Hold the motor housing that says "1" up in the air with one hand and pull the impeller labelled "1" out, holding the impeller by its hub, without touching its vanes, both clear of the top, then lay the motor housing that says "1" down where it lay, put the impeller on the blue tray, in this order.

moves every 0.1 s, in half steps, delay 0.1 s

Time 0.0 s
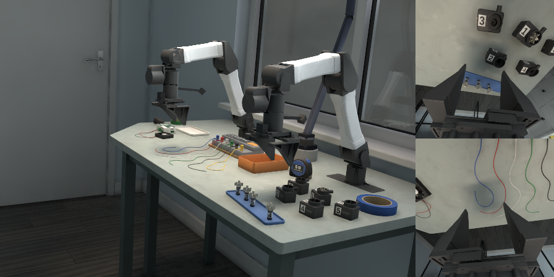C512 R478590719502600500555499416075 L559592596500600501555501416075

hold
L507500496497502507500
L519500492493506516500
L532500487491510525500
L541502481487512532500
L547504479485512536500
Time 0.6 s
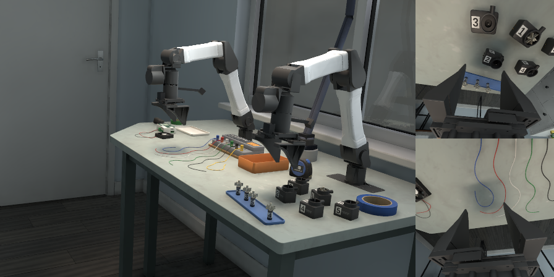C512 R478590719502600500555499416075 L564593594487599496550503413075

L549506483484514536500
L550508485484516536500
L548510485485516534500
L548510483485516534500
L547508481485516534500
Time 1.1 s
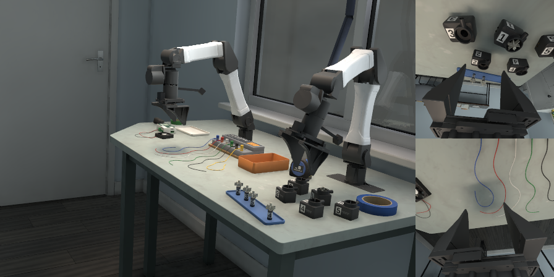C512 R478590719502600500555499416075 L576595589459590487538504407075

L548508483485514536500
L544508484483514534500
L542508487483514533500
L541506489484514530500
L535504490487510525500
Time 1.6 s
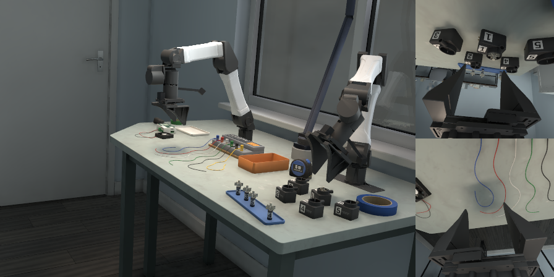C512 R478590719502600500555499416075 L588598585435574483526501403075

L529502493490508521500
L520500496493506514500
hold
hold
L501502504498502502500
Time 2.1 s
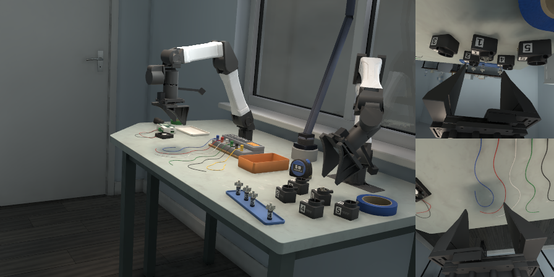C512 R478590719502600500555499416075 L592598584427567483522499403075

L499514506499504506500
L498528509500506510500
L498538509
R502500498498498500460 L499544504
R515494482492490502460 L500542502
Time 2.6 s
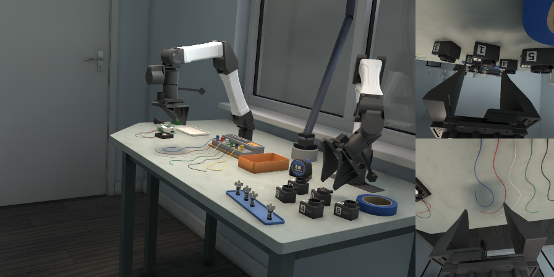C512 R479590719502600500555499416073 L592604585424564485520500402075

R529490465484482503460 L500536502
R546486447479474505481 L500530502
R552482439475470506500 L500524502500502502476
R556482436473466506500 L498516502
R555482434470466505500
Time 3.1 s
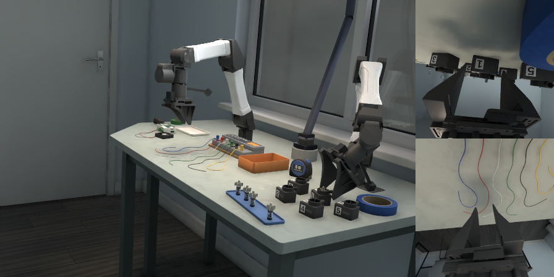C512 R489589707502599485571488431032 L591610586424563485519500402056

R557484434470466505500 L500506502
R557484432472466504500
R559484432473466506500 L500506502500500502493
R556482430473464506500 L500506502500500502504
R557480432472464504500
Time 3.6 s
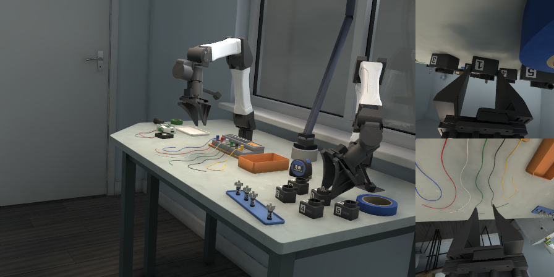C512 R502586691507594465588478457032 L591610585424563485519500402056

R557478434470466505500 L498500502
R561476435470466505500 L495464497498502502500
R562478437472466504500 L491422496495502503500
R559488434474466504500 L482388500491508504500
R559496434476466501500 L470382513489516507500
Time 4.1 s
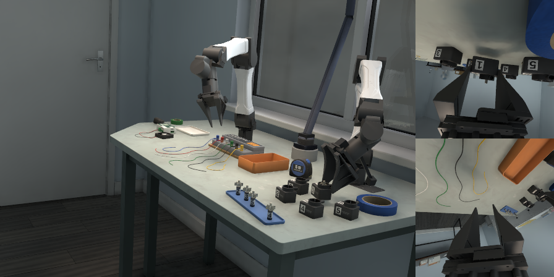C512 R516583675516585449596474488032 L591600587424563487518501402056

R558492428474466502500 L458412540491528506500
R555488426472466504500 L448452563493536506500
R555490426472464504500 L448480579497542503500
R557492426474464504500 L450490579497544503500
R557490426474464504500 L451486572493542504500
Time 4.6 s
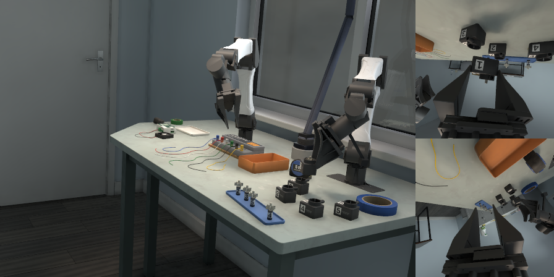C512 R530580659530573439595478521032 L581591602423564508490500401056

R558486428472464504500 L449482567491542504500
R558484430470466503500 L445484566493542504500
R560484429470466503500 L440484562495540505500
R560486429472466504500 L441480556495536505500
R558486430474466504500 L449478548495532505500
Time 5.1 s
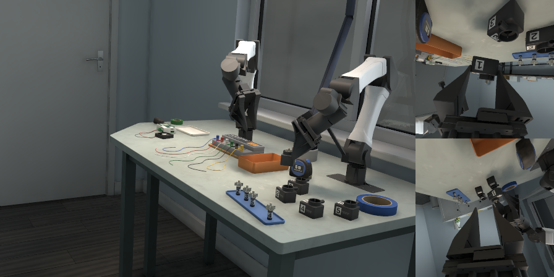C512 R544577643547560435586488550032 L569590619430564531457498410056

R554486437476468503500 L456478541495526507500
R549488444478472503500 L464482533495522507500
R543490452482476502500 L475484518
R534492460484480502500
R521496473 L485486495
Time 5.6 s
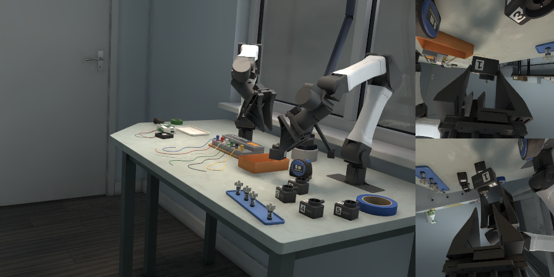C512 R554574632559551437573499568032 L564589627435564541445497417056

hold
hold
hold
R511514485498498500500 L485484495495502507490
R516526480498500500500
R520532479496500501500
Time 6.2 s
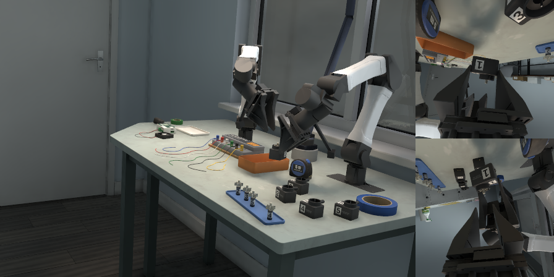C512 R556574630560550437572501569032 L564589627435564541445497417055

R518534482496498501500 L484486493497502507500
R519536484498498500500
R517536484498498500500
R515536486
R512536489500500500500
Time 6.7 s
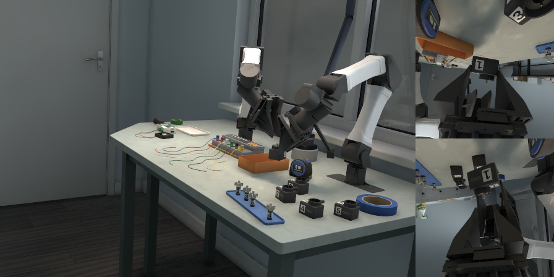C512 R560578626561547436571505570032 L564589626435565541445497417055

R508534492
R507536494
R503532495
R502528498
R502524500
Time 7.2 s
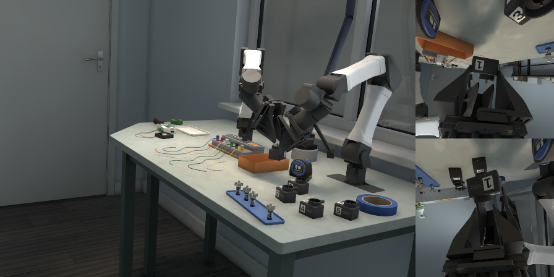C512 R561581625561546435571506570032 L564589626435565541445497417055

hold
hold
hold
R502518498502500502474
hold
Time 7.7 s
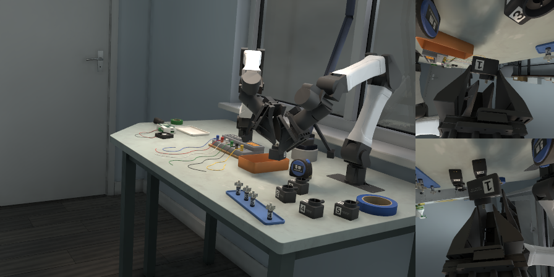C512 R561582625561546435571506571021 L564589626435565541445497417055

hold
hold
R502518500504500499497
hold
R504514499502500500500
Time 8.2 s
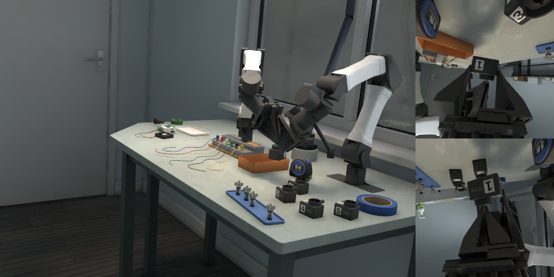C512 R561582625561546435571506570005 L564589626435565541445497417055

R504490499500500500505
R502464502498500500500
R504452501496500501500
R504450501
R504446501
R504444499 L487484495
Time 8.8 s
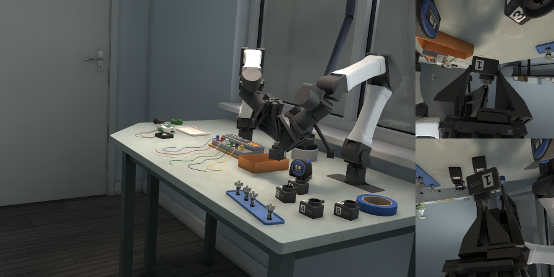C512 R561578625561547435571505570005 L564589626435564541445497417055

R503454497498500500500
R503466495500500500500
R505472495
R505480495
hold
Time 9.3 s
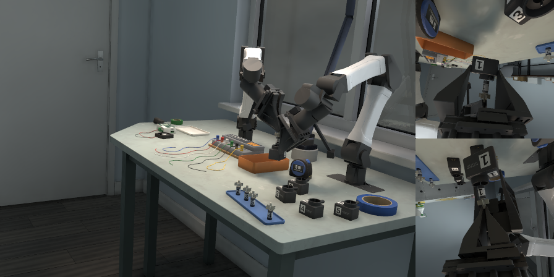C512 R561571625561546435571506570005 L564589626435565541445497417055

R503500497
hold
hold
R491492514
R478478530500500500500
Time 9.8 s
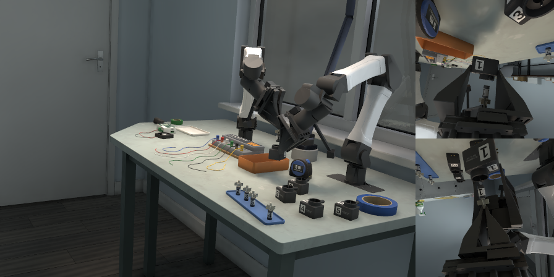C512 R560570625560546435571506570005 L564589626435565541445497417055

R477470536
R475466536 L489484494497500507500
R483468524 L504486483499492506500
L522488469501482506500
L536490449503472505500
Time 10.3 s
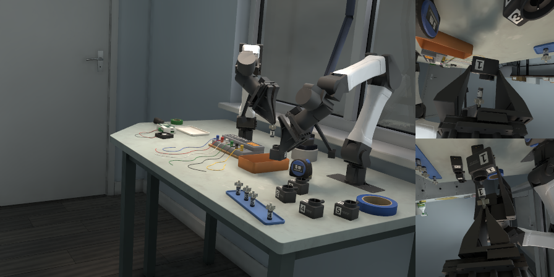C512 R556567630560547435571506570005 L566589623433564537450497413055

L540496442503470505500
L543498437503466503500
L543498437501464504500
L542498431501464506500
L541498425501462506500
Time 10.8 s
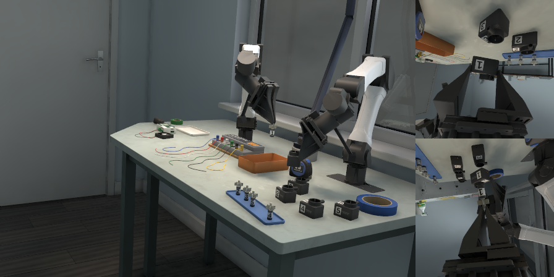C512 R556567630560547435571505570005 L577589606424564515479498402055

L539502426501464504500
L535506429499466504500
L536502431499466504500
L534500433497468503500
L533520446500472502500
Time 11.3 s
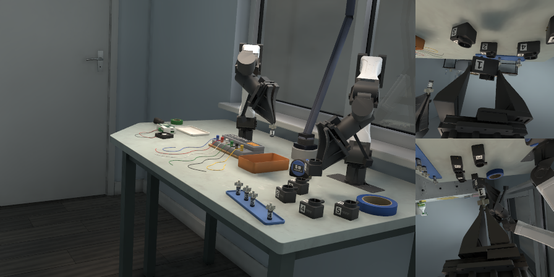C512 R556567630560547435571505570005 L587591590423563492509498400055

L532538458500478502500
L523552474502484502500
L509554486
L500550492
R501488506 L499546494
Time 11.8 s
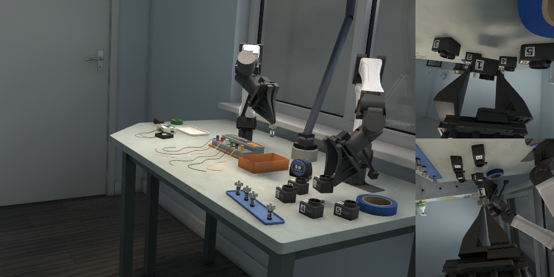C512 R556567630560547435571505570005 L592602585424564485520500402055

R502510483498500500500 L499536496
R501536457498502500500 L499530494
R498562435498504500500 L497522495
R500580428500506498500 L497518495
R500590428 L502514498500498502500
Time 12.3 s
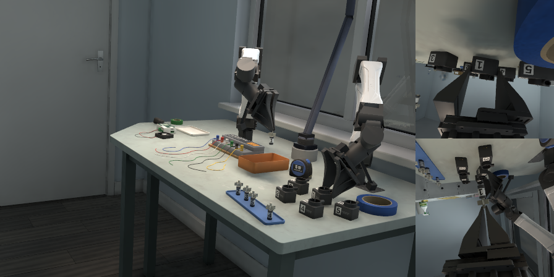C512 R556576620559546433573506568005 L592609585424564485520500402055

R499592433500504500500 L502512500502498500520
R499594449500504500500 L502510502
R501594467502504500500
R500582484
R501570496
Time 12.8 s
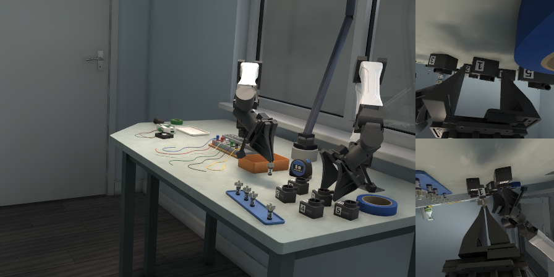C512 R555596610557546432575505566005 L592610585424564485520501402075

R502554502
L500502500
L500480498498498500500
L500450498
L499422496496500501500
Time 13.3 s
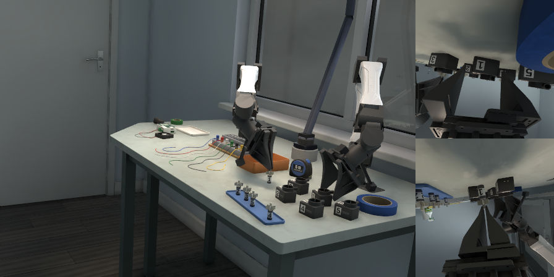C512 R555599610557546432575506566005 L592607586424564485520502402075

L501412494494502501500
L508418498494502501500
L517430502
L521442503
L518454506
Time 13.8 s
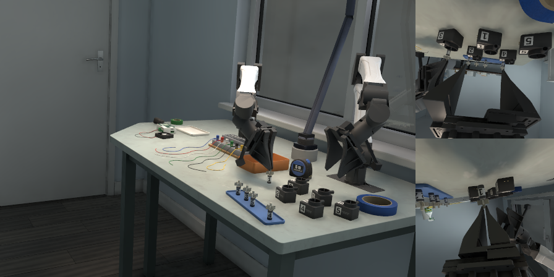C512 R555599610557546432575506566005 L595591586424564484520500402075

L511468506
L504480501
hold
hold
R504528501508502500500
R508532500510502500500
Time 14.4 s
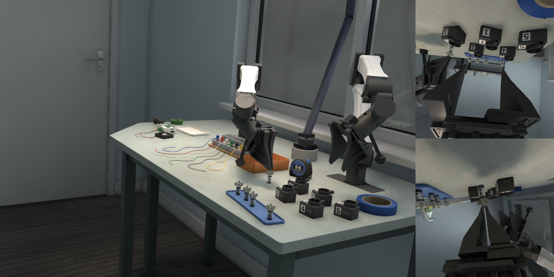C512 R556600610557546432575505566005 L596588587424564485520500402075

R510530498512502499500
R511524495508500500500
R509522496504500501500
R506524499
R502526500
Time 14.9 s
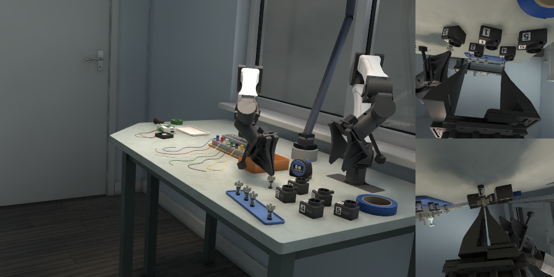C512 R557604610557550434575502566005 L596588586424564485520500402075

R502528500
hold
hold
hold
R503528503506500501527
hold
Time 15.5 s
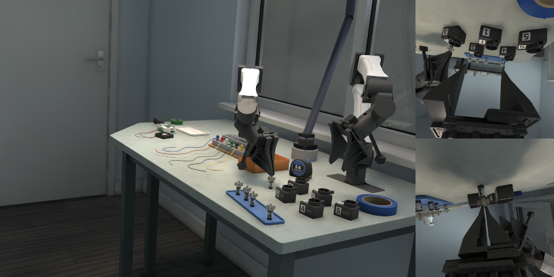C512 R557604610557549434575503566011 L596588586424564485520500402075

hold
hold
R498496500502500500500 L489494505498500500460
R492450500496500501500 L473502518498498498460
R483426514 L452512531498496498472
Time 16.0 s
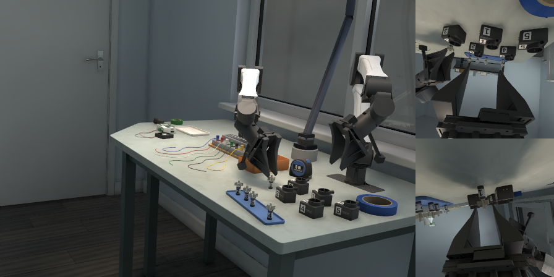C512 R556603610557549434575502566032 L594588587425564484520499402038

R466420538498500498500 L432520546502496498500
R442422544496504499500 L423524552502494498500
R422432538494510499500 L420524555502492498500
R415452523494512501500 L422526556501492496500
R419478514498514500500 L421528552501494496500
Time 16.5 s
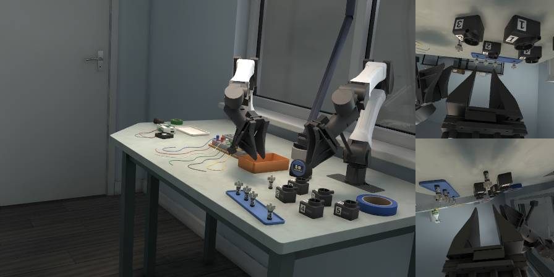C512 R541591617553549430579503561032 L575593600427566482525500403032

R432498509502512498500 L425522548502494498500
R444502508503510497500 L428514543500494498500
R461504507503506497500 L438508536
R478504501502504498500 L450506532500496500500
L461498519
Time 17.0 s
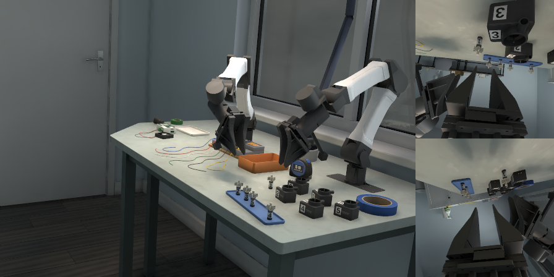C512 R530591618548549427583502555032 L560597610429568480528501404032

hold
hold
L489490498
hold
L489490496
L487494495498498502500
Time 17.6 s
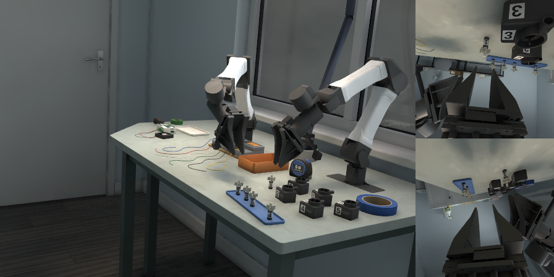C512 R530591619547549427583502555032 L558597612429568480528501404032

L483504496
L478510495500498500500
L476514495502498500500
L481518496502498498500
L483518498502500498500
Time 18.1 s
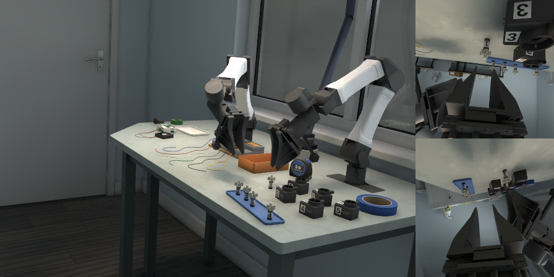C512 R530591619547549427583502555032 L555601612431569480529501404032

L485518499502500500500
L493520504502498500500
L497518505
L503520505502500498500
L505518503
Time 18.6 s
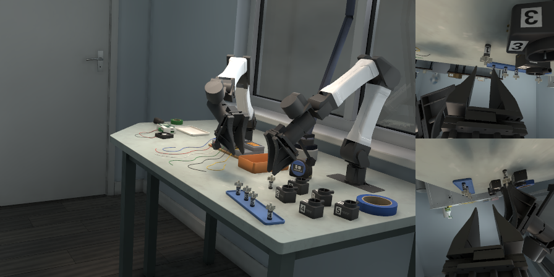C512 R529591619547549427583502555032 L554604612431570480529502404032

L503514503
hold
hold
L502508502500500500474
hold
L501508504
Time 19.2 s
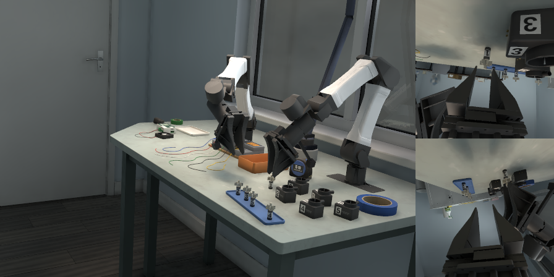C512 R529591619547549427583502555032 L554606612432570480530502404021

hold
L500500502
L498468500
L497434495498500502497
L488412474498498502500
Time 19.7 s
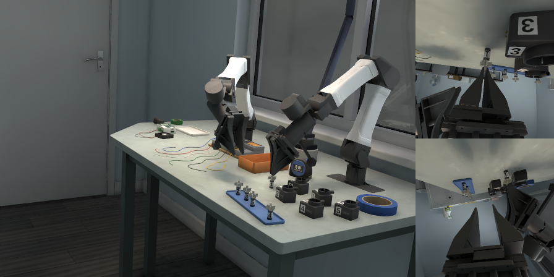C512 R529591619547549427583502555032 L555602612433572481530502405005

L480414449
L471438416499496504505
L464470395499494504500
L469494386500494502500
L472500385500494500500
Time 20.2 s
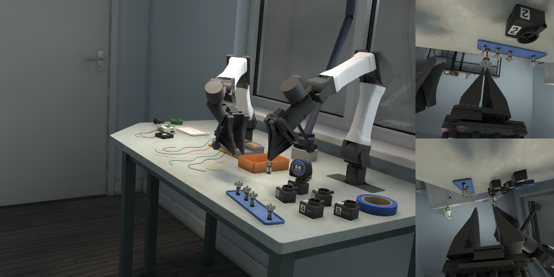C512 R529591619547549427583502555032 L549590592432570478534502406005

L474500385500494500500
L475502387502494500500
L477506388502494500500
L478508392502494498500
L479520404500496500500
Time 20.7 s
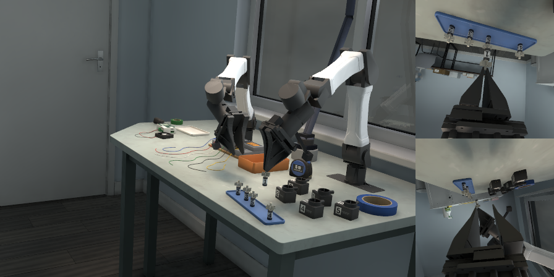C512 R529591619547549427583502555032 L542591565434570474539502408005

L482534420498496502500
L492552455502498500500
L497558486
L497540497500502500500
hold
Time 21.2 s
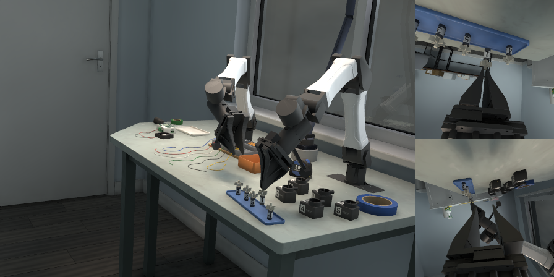C512 R529591618547549427583502555032 L541600556435571472541503409005

hold
hold
L502524498500500498500
L503532495498498498500
L507534494
L505528495498500498500
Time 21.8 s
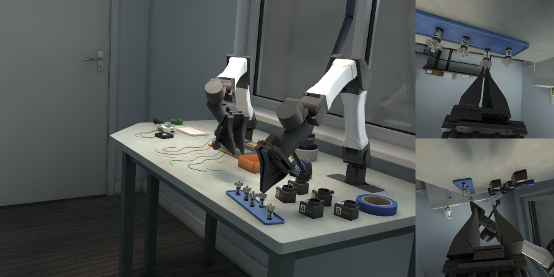C512 R529591618547549427583502555032 L541602555435570471542501409005

L503524495
L503522497
L503522497
hold
L503518497
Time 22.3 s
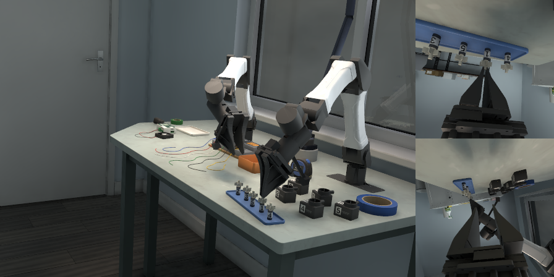C512 R529591618547549427583502555032 L541604555435570471542501409005

hold
hold
hold
L505516497502500498527
hold
hold
